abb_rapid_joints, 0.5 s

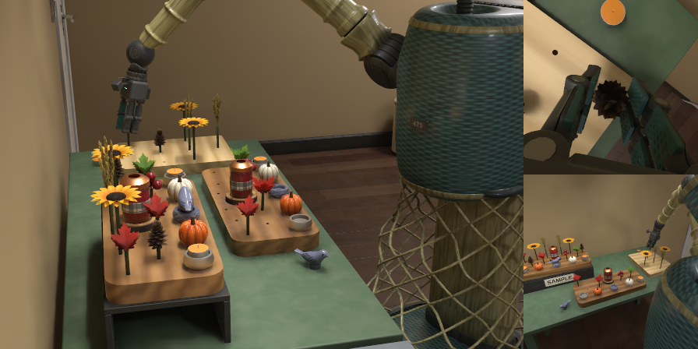R joints 147 35 -34 90 9 -32 -50, 642 -787 100, 25 -3 -97, -8 -100 0, 35. Torso joints 555. Camera 1636 1154 746, -58 -73 -35, -79 62 0
MoveAbsJ [146.6,35.1,-34.4,90.3,9.1,-32.1,-50.3], vmax, fine, tool0;
g_MoveTo 34.5;
Set_torso [555.3];

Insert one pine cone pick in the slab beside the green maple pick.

MoveAbsJ [147.0,24.9,-33.8,95.4,13.7,-31.6,-39.2], vmax, fine, tool0;
g_MoveTo 25.0;
